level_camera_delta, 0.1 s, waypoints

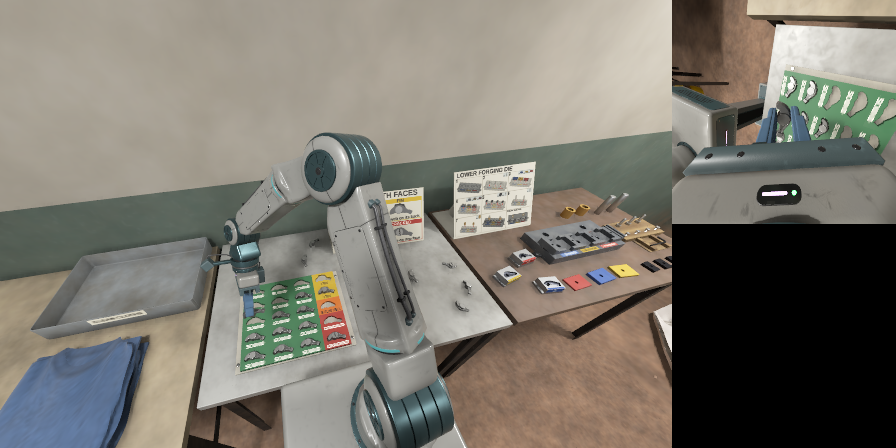R -239 608 311, -3 87 -48, -47 42 78, 19. Base. Camera 788, 0 68 73, 100 0 0

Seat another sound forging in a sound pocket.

R486534517518507495481 B501500500
